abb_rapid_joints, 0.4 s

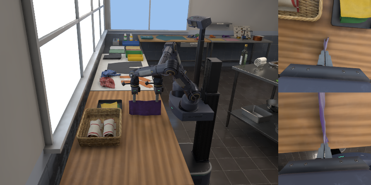R joints -57 47 -3 89 -11 61 62, 330 157 133, 0 0 -100, -1 -100 0, 2. L joints 9 39 32 87 -41 71 35, 511 154 132, 0 0 -100, -1 -100 0, 2. Torso joints 490. Base. Camera 616 1813 905, -8 -92 -39, -100 8 2
T_ROB_R: MoveAbsJ [-56.9,47.3,-2.8,88.5,-10.8,60.9,62.0], vmax, fine, tool0;
T_ROB_R: g_MoveTo 2.1;
T_ROB_L: MoveAbsJ [9.5,38.7,31.9,87.1,-41.0,71.2,34.9], vmax, fine, tool0;
T_ROB_L: g_MoveTo 2.0;
Set_torso [489.8];
Set_base [0.0,0.0,0.0];

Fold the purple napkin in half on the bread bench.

T_ROB_R: MoveAbsJ [-56.9,47.3,-2.8,88.7,-10.8,60.7,62.0], vmax, fine, tool0;
T_ROB_R: g_MoveTo 5.1;
T_ROB_L: g_MoveTo 4.2;
